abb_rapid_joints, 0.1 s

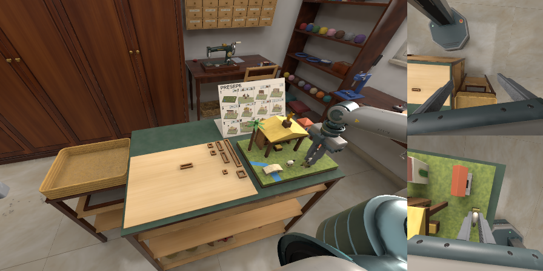R joints 97 104 -110 104 -95 77 103, 332 -690 873, 0 1 -100, -98 21 0, 18. L joints 114 61 -88 122 -68 102 -116, 462 316 1150, 0 0 -100, 0 100 0, 128. Torso joints 714. Base. Head -27 41. Camera 128 -40 1447, 67 -34 -66, -45 -89 0
T_ROB_R: MoveAbsJ [97.0,103.6,-110.3,103.7,-94.6,77.1,102.8], vmax, fine, tool0;
T_ROB_R: g_MoveTo 17.5;
T_ROB_L: MoveAbsJ [113.6,60.6,-88.4,121.8,-68.1,102.3,-116.1], vmax, fine, tool0;
T_ROB_L: g_MoveTo 128.0;
Set_torso [714.5];
Set_base [0.0,0.0,0.0];
Set_head [-27.0,41.5];

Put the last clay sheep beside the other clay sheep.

T_ROB_R: MoveAbsJ [98.9,103.8,-112.6,103.5,-95.4,76.5,102.9], vmax, fine, tool0;
T_ROB_R: g_MoveTo 9.3;
T_ROB_L: MoveAbsJ [113.5,60.6,-88.5,121.9,-68.2,102.3,-116.1], vmax, fine, tool0;
Set_base [-0.2,0.0,0.0];
